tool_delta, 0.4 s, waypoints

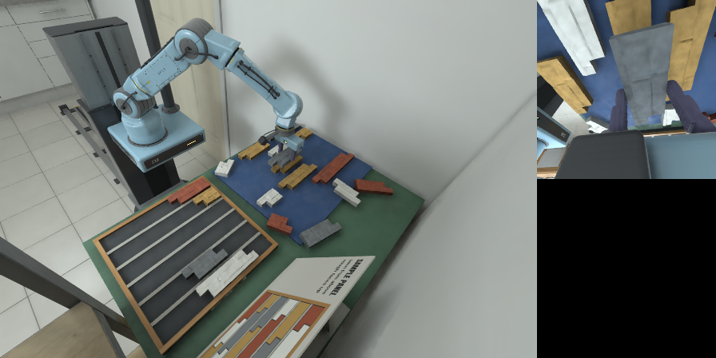R 93 611 702, 0 100 0, 73 0 -68, 49. Camera 700, 5 74 67, 100 -7 0

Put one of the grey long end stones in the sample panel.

R334490500500500501490
